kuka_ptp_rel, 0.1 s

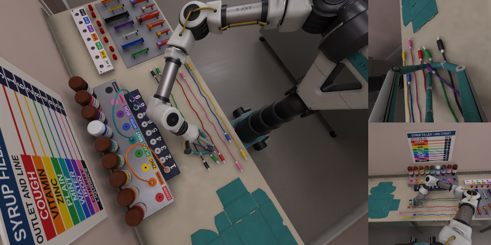R joints 67 40 -90 81 -60 74 -99, 438 -16 15, -43 55 -72, 45 -56 -70, 19, tips 0 -16 199, 15 3 199, -14 6 199. Torso joints 392. Base. Camera 624 -16 784, -18 -20 -96, -88 48 7

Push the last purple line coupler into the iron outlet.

GRIP(11.4)
SET_thumb({thumb_x 0.0, thumb_y 1.6, thumb_z 0.0})
SET_middle({middle_x 1.0, middle_y -0.5, middle_z 0.4})
